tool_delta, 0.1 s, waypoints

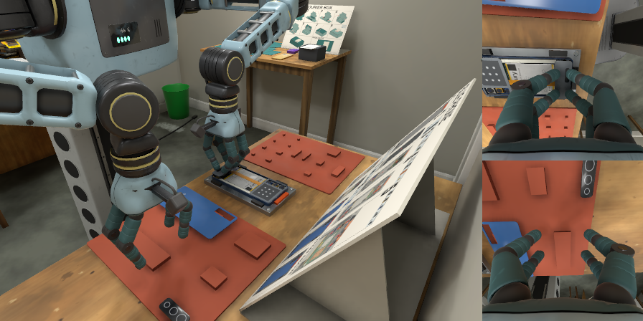R -139 341 338, 0 100 1, -67 0 -74, 61, tips 19 -38 131, 19 39 131, -19 38 131, -19 -39 131. L -41 362 595, 0 100 0, -78 0 63, 8, tips 19 13 131, 19 -11 131, -19 -12 131, -19 12 131. Base. Camera 405, -1 51 86, 100 2 0

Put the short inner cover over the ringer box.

R500499500500500500499t500499500i500500500m500500500r500500500 L500500504499499499492t500495498i500508497m500507497r500492497 B501501500
